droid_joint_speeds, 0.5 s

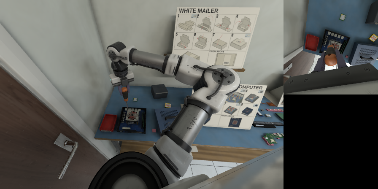R joints 67 110 -77 115 -66 93 39, 656 -40 248, 0 0 -100, 19 -98 0, 31. Torso joints 678. Base. Head -16 45. Camera 248 -23 622, 68 -20 -71, -28 -96 0

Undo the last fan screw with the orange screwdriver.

[0.01, -0.01, 0.00, 0.01, -0.01, 0.00, 2.13, 0.80, 0.002, 0.000, 0.000, 0.000, 0.00, 0.00]
